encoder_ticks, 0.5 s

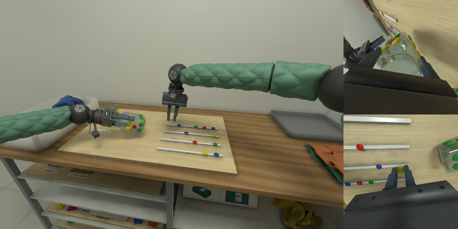R joints 106 6 -100 80 -67 79 -130, 772 237 915, -8 12 -99, -35 92 14, 19. L joints 103 88 -108 117 144 -29 -18, 699 425 900, 55 -76 -34, 43 61 -66, 100. Torso joints 475. Camera 149 35 1264, 85 27 -45, 31 -95 0
3249,2111,912,2958,1285,2948,573,19,3220,3055,815,3377,3689,1716,1847,100,475

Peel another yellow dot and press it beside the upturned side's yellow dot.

3228,1999,987,2848,1329,2957,478,0,3220,3055,816,3378,3692,1718,1844,90,475
